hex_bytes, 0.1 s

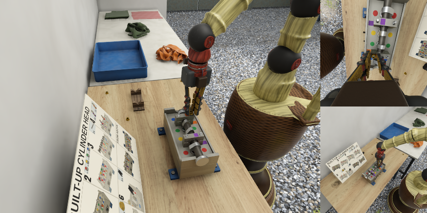R 126 496 601, 0 100 -1, -94 0 -34, 20. Base. Camera 659, 1 63 78, 100 -1 0

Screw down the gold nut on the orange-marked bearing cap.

80080080080780755ED8D800800800
